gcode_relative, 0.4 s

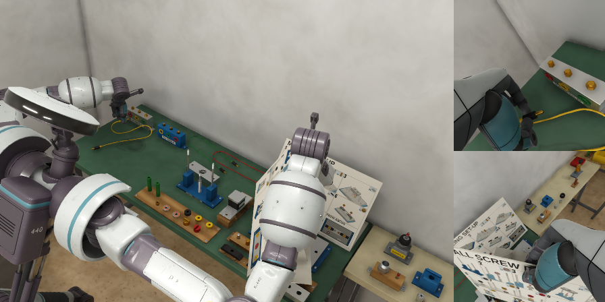R 516 -585 1285, 27 60 -75, 38 -78 -49, 0, tips 21 50 152, 29 66 153, 6 67 154. L 764 453 875, -6 -16 -99, -35 -92 17, 0, tips 23 -44 132, 27 -70 135, 9 -56 79. Base. Camera -432 -896 2150, 66 40 -63, 56 -83 6

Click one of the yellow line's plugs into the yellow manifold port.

T2 G91 G1 X25.6 Y0.6 Z-21.3 A-1.0 B0.3 C21.7 S0.0
